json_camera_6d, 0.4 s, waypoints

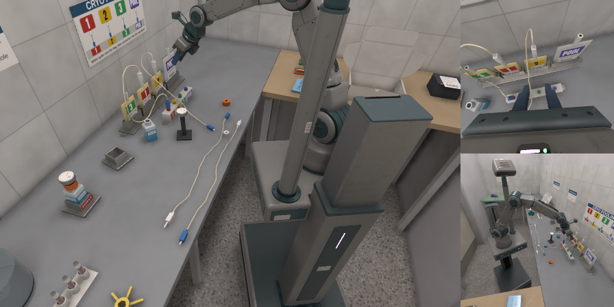R -214 -380 1117, -53 43 73, 43 -61 67, 32. Base. Camera 711, 3 -73 -69
{"arm": {"position": [-0.214, -0.380, 1.117], "rotation": [-0.732, -0.668, -0.134, 0.431, -0.606, 0.669], "gripper": 0.032}, "base": [0.000, 0.000, 0.000]}

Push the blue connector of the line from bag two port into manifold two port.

{"arm": {"position": [-0.125, -0.345, 1.050], "rotation": [-0.852, -0.457, 0.257, 0.506, -0.586, 0.633], "gripper": 0.032}, "base": [0.000, 0.000, 0.000]}
